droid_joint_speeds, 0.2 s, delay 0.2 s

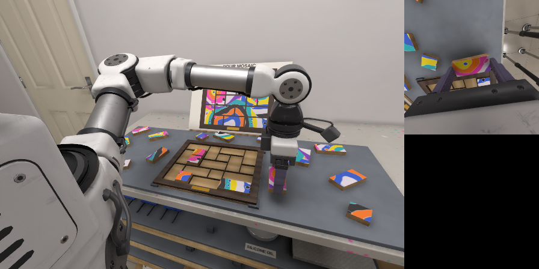R joints -31 110 85 120 70 84 -2, 582 -216 68, -1 1 -100, -100 -5 1, 80. Torso joints 571. Base. Camera 194 -193 389, 81 35 -47, 35 -93 -9

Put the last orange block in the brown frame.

[-0.76, -0.13, -0.10, 0.07, 0.07, 0.12, 0.69, 0.36, 0.000, 0.000, 0.000, 0.00]
